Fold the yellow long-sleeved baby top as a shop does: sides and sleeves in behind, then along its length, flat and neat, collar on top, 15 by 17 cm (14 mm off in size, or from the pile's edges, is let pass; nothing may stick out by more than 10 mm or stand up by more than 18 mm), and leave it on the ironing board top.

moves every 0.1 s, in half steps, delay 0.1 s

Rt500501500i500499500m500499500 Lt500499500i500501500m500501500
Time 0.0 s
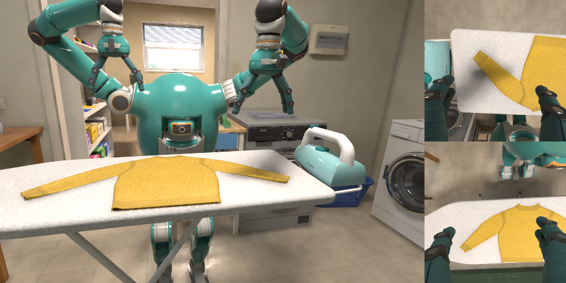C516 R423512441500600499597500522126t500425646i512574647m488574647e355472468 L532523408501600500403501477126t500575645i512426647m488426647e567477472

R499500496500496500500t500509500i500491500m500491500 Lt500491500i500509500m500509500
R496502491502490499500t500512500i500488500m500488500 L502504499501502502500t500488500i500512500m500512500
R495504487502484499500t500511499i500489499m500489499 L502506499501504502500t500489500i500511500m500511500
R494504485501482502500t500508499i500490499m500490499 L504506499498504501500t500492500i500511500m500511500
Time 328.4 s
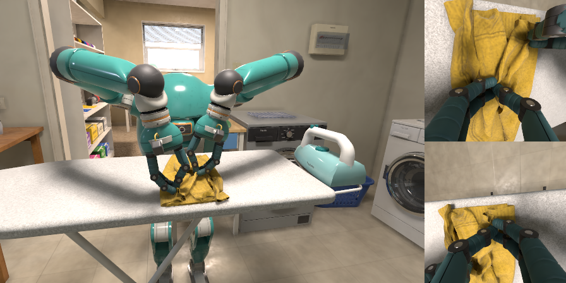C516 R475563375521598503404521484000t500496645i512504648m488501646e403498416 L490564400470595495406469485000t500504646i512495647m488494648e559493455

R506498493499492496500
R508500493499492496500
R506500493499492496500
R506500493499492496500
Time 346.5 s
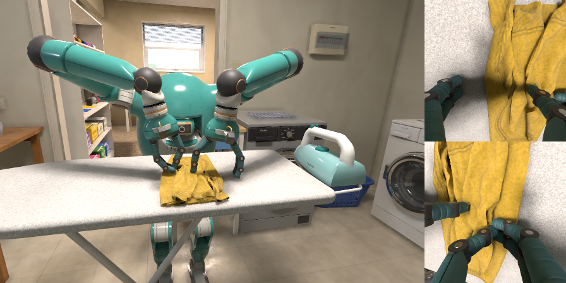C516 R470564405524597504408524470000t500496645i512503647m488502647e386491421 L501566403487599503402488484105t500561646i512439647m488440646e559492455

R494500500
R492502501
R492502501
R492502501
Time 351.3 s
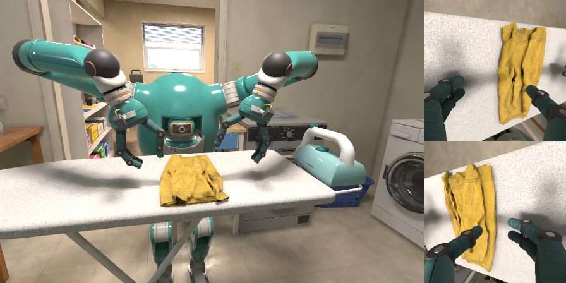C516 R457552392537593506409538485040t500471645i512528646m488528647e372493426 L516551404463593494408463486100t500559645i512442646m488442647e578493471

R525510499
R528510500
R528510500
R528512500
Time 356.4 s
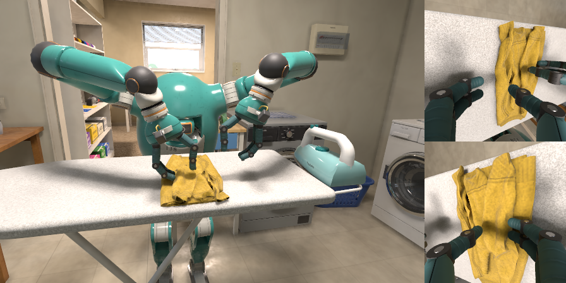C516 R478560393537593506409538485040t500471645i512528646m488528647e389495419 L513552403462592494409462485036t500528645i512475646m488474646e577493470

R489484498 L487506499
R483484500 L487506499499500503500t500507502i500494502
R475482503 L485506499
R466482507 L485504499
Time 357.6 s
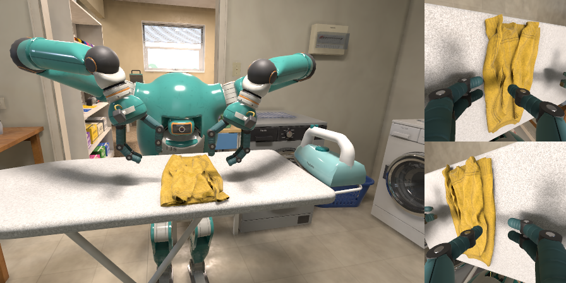C516 R455550396537593506409538485040t500471645i512528646m488528647e369492428 L505555403460592494409460486039t500529645i512472647m488473647e573494466

R492498501
hold
hold
L493504498
L486510497e492496495
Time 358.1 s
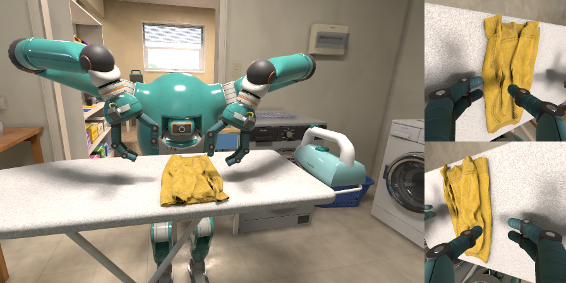C516 R453549396537593506409538485040t500471645i512528646m488528647e366492430 L505555403460592494409460486039t500529645i512472647m488473647e573494465

L481514496
L479516495
L481518496
L485518495
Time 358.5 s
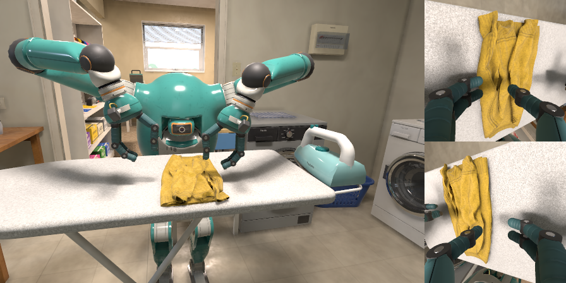C516 R453549396537593506409538485040t500471645i512528646m488528647e366492429 L501558402461592494409460486039t500529645i512472647m488473647e571494463

L488516496
L491516499
L494514500
L497512499
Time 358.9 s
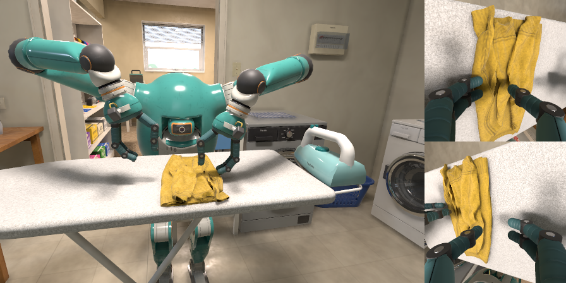C516 R453549396537593506409538485040t500471645i512528646m488528647e367492429 L498561401461592494409460486039t500529645i512472647m488473647e569496461

L497510499
L500510500
L500506500
hold
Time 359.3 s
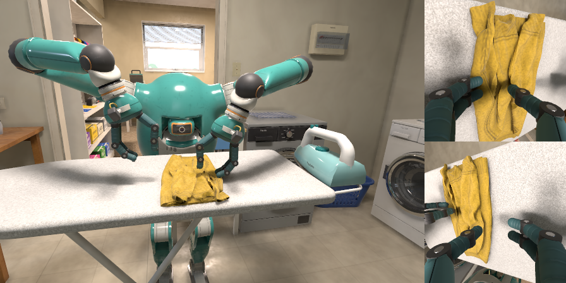C516 R453549396537593506409538485040t500471645i512528646m488528647e366492429 L498564401460592494409460486039t500529645i512472647m488473647e569497460

hold
L497500499
L496500500
L494500500
L494498500
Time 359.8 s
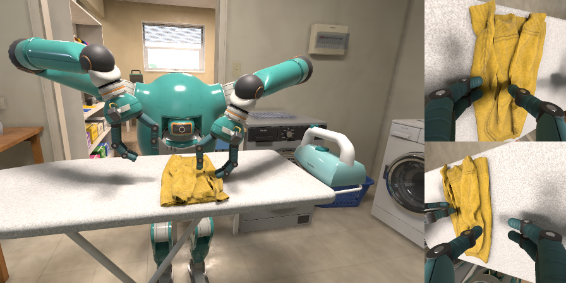C516 R453549396537593506409538485040t500471645i512528646m488528647e366492429 L497564401461592494409460486039t500529645i512472647m488473647e569497460

L493498498
L493500498
L491502499
L491500499
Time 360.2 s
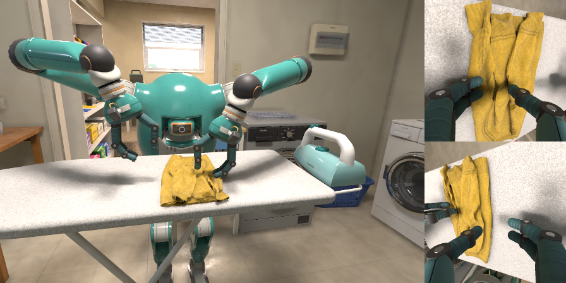C516 R453549396537593506409538485040t500471645i512528646m488528647e366492429 L496564401461592494409460486039t500529645i512472647m488472647e568497459

L493500498
L493500498
L493500498
hold
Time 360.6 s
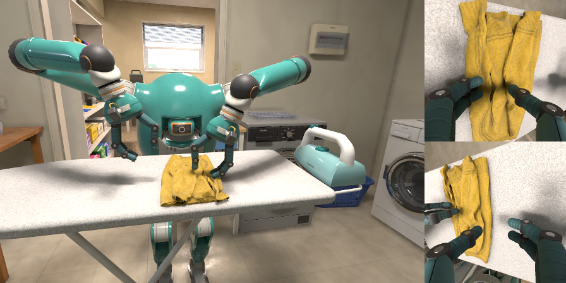C516 R453549396537593506409538485040t500471645i512528646m488528647e366492429 L494564401461592494409460486039t500529645i512472647m488472647e567497458

hold
hold
L497500499
L496500500
L496500500
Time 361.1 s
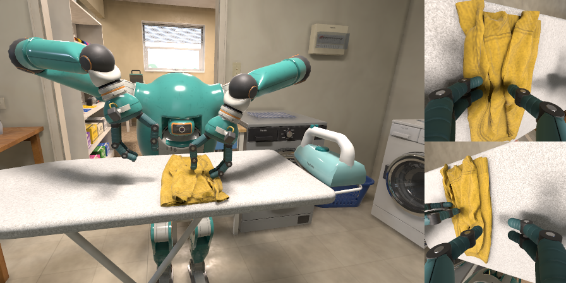C516 R453549396537593506409538485040t500471645i512528646m488528647e366492429 L493564400461592494409460486039t500529645i512472647m488472647e566497458

hold
L497496499
L500490500
L500488500
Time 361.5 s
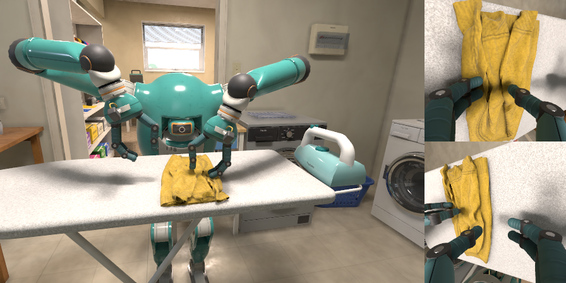C516 R453549396537593506409538485040t500471645i512528646m488528647e366492429 L493563400460592494409460486039t500529645i512472647m488472647e566497458

L502488499
L502488499
L503486501
L504486500
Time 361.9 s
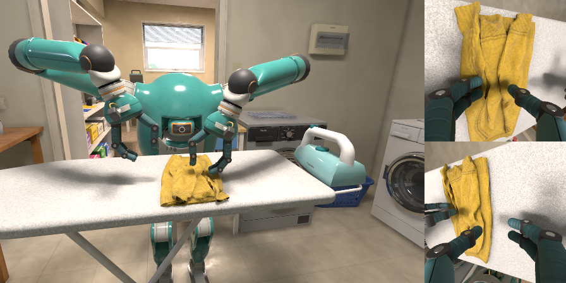C516 R453549396537593506409538485040t500471645i512528646m488528647e366492429 L493561400461592494409460486039t500529645i512472647m488472647e566496458

L506484500
L508484499
L513484499
L518486497e509492512
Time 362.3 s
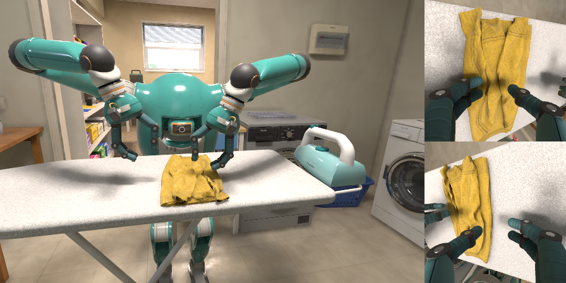C516 R453549396537593506409538485040t500471645i512528646m488528647e366492429 L495557400461592494409460486039t500529645i512472647m488472647e567495459

L526486494e509492512
L535488491
L543488490
L549488488
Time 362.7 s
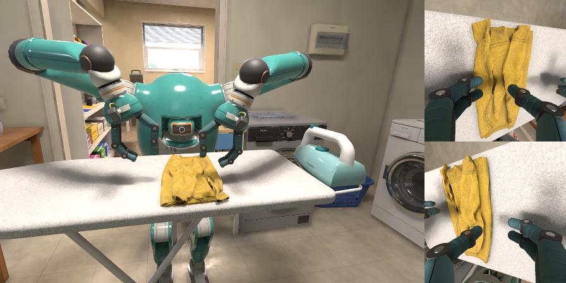C516 R453549396537593506409538485040t500471645i512528646m488528647e367492429 L501554399460592494409460486039t500529645i512472647m488472647e568494461

L553490486
L554492485
L553492486498500501500
L547494488
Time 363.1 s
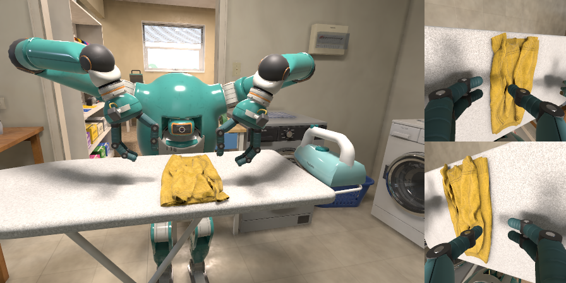C516 R453549396537593506409538485040t500471645i512528646m488528647e366492429 L512552396460592494410460486039t500529645i512472647m488472647e572495464

L539496491
L523498493
hold
hold
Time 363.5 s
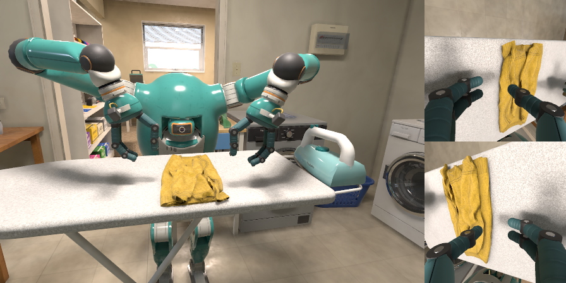C516 R453549396537593506409538485040t500471645i512528646m488528647e366492429 L519551394460591493410459486039t500529645i512472647m488472647e575496466

hold
R500502506501504502500t500504500i500496500m500496500 L496500517504494499500t500496500i500504500m500504500
R500502511503510503500t500505500i500495500m500495500 L490500534507488495500i500505500m500505500e507480519
R499502515503512503500t500505500m500495500 L487500544506486493500t500496500i500505500m500505500e509476522
R499502515503510503500t500505500i500495500m500495500 L483500545504486494500t500496500i500505500m500505500e509478522
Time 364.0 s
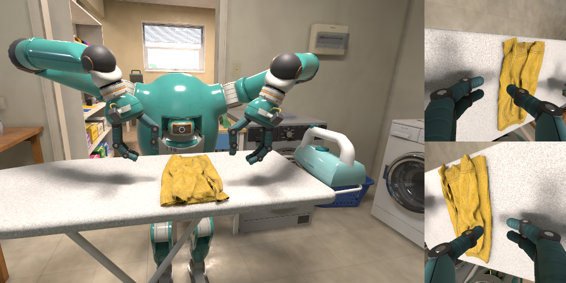C516 R453550397536593506408537489034t500474645i512525646m488525647e366492430 L518552398462592494410461481034t500526645i512475647m488475647e575495467

R500506517503510503500t500503499i500498499m500498499 L485502549507486495500t500498500i500502500m500502500
R501504519503510503500t500511497i500491498m500491498 L483500550507486495500t500490497i500508498m500508498
R500504522501510504500t500503500i500498500m500498500 L482502554506486493500t500497499i500503499m500502499
R500504522501512504500t500508498i500494499m500493499 L479502555504486494500t500491497i500508498m500508498
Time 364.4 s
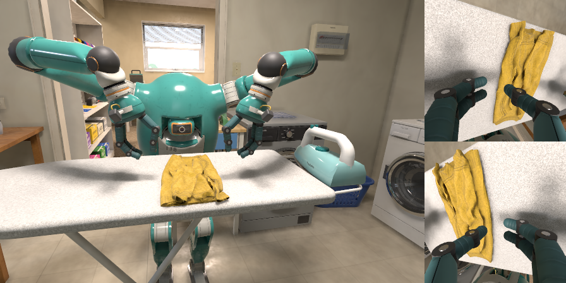C516 R453551401535594505406535497023t500480644i512520646m488520646e366491431 L515552408466594494411466470024t500521645i512480646m488480646e577491472

R499506524503512503500t500496501i500502501m500502501e498490507 L479500555505486496500t500503502i500498501m500498501
R499506524503510503500t500495501e498490507 L479502555507486495500
R500506523503510503500e498494505 L478502554506486493500
R501506525503510503500e498494505 L478504554504486494500
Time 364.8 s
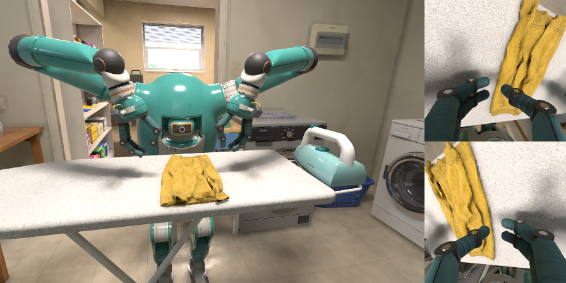C516 R453552406533594504406533505020t500481644i512518646m488518646e365489432 L510552420471595494413471459020t500519645i512482646m488482646e579487477

R500504528503510503500 L477504552504486494500
R500504528501512504500m500501500 L478504549504486494500e493478509
R499506526501512504500 L477504547504486494500e490476506
R500508528503510503500 L477504545505486496500e488482502
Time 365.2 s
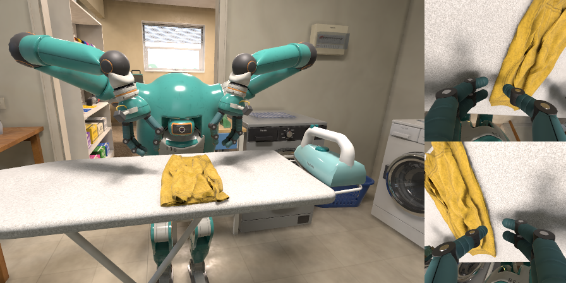C516 R453553412531595503406530514023t500479645i512519646m488519646e365487433 L505553431476597493417476450023t500521645i512481646m488481646e578483479

R500508528503510503500 L477506541507486495500
R500506528503510503500 L479506536504484494500
R498504529501510504500 L480506531504484494500e489496487
R498506529501512504500 L478506528504486494500e486500482
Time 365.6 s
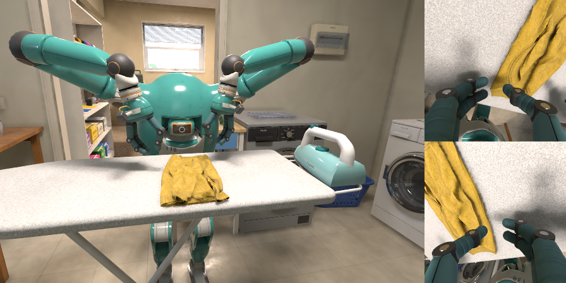C516 R453554418529596503406528522024t500479645i512519646m488520646e364486434 L500554440481598494423481440023t500521645i512481646m488481646e575479479

R500508528503512503500 L478512526504486494500
R500508528503510503500 L475516525502486495500e477494479
R500506528501510504500 L474520521502486495500e478502472
R500504528501512504500 L475524518502486495500e473502470
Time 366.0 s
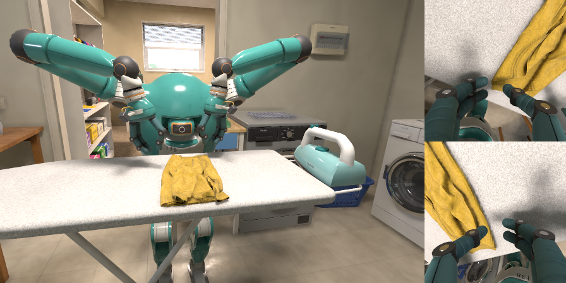C516 R452556423527596502408525529024t500479645i512519646m488520646e365485435 L496556445485599494428485432023t500521645i512481646m488481646e571479475

R499506526503512501500 L480526514502484495500
R499506526503510501500 L483524511502484495500
R499506526501510504500 L487520505502486495500
R501506525501510504500 L493520503500486496500
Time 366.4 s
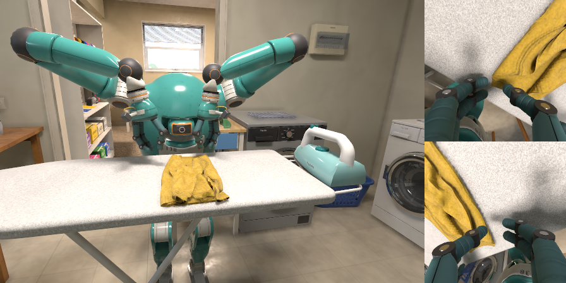C516 R452557430526597501410523538024t500479645i512519646m488520646e365484435 L491561449490599494437489423023t500521645i512481646m488481646e565478469

R500506523503512503500 L497518499
R500504522503512503500 L498516501501498497500
R499504520501510502500e505502496 L498514501
R501504519501510502500e504504494 L499514498500500500500
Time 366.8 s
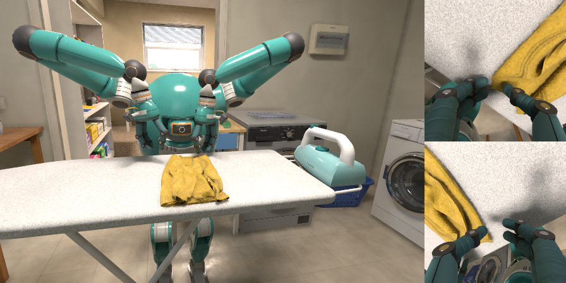C516 R452558435523597501413520546024t500479645i512519646m488520646e367482435 L490565449493600494441492419023t500521645i512481646m488481646e562478466

R501504519501510502500 L499512498
R500504517501508502500 L500512500
R501502515501508502500 L500510500
R501504513503506501500 L500508500
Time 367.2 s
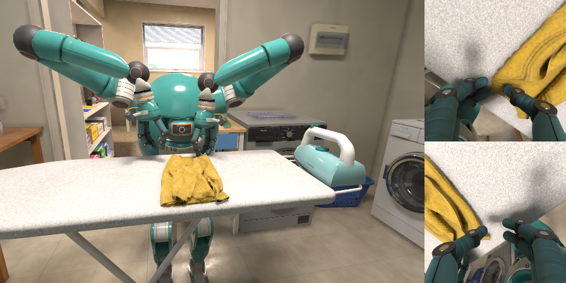C516 R452559439522598500416519552024t500479645i512519646m488520646e368482434 L490568449493600494441491419023t500521645i512481646m488481646e561479465

R499502509 L500504500
R499500503 Li500499501
hold
Lm500499500
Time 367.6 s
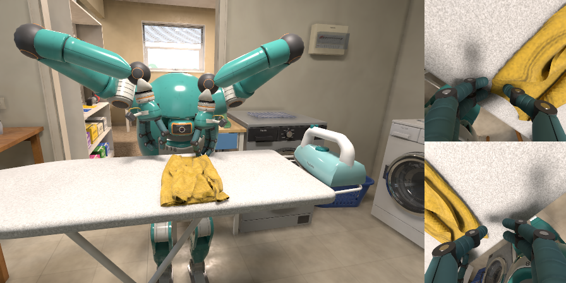C516 R452559441521598500418518554024t500479645i512519646m488520646e369482434 L490569449493600494441492419023t500521645i512481646m488481646e561480464

Lt500496500i500502501m500503500
Lt500495500i500504501m500504500
L497504499t500495500m500504500
L497504497t500495500i500505500m500504500
L497504497t500495500i500505500m500504500
